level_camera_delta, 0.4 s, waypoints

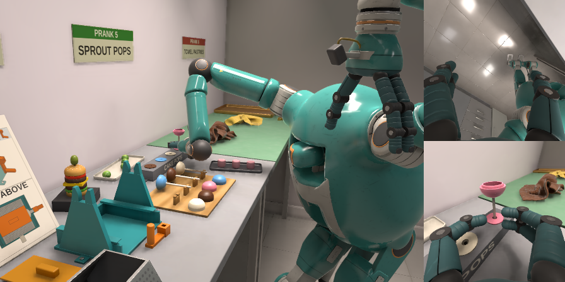R -110 359 1319, -35 15 92, 93 0 36, 22, tips 0 -20 130, 12 19 131, -12 19 131. L 242 117 532, 0 100 0, -35 0 94, 126, tips 0 75 145, 12 -74 147, -12 -74 147. Base. Camera 1283, 1 26 97, 100 -3 0

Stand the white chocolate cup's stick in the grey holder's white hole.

R514479440465479463500t500499500i500500500m500500500 L500500500 B500500500
